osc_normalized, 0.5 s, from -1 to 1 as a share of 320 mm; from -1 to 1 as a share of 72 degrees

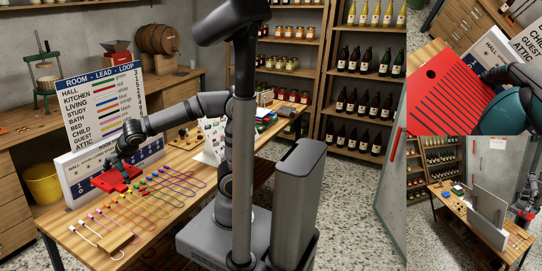R 387 212 264, 1 3 -100, 100 -3 1, 81, tips 13 -19 99, 18 92 102, 3 90 104. Base. Camera -364 730 823, 53 -72 -44, -81 -58 -4

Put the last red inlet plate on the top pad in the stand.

[-0.001, 0.000, 0.000, 0.000, 0.000, 0.000, -1.00, 0.000, 0.000, 0.000, 0.000, 0.000, 0.000, 0.000, 0.000, 0.000, 0.000, -0.189, 0.000]
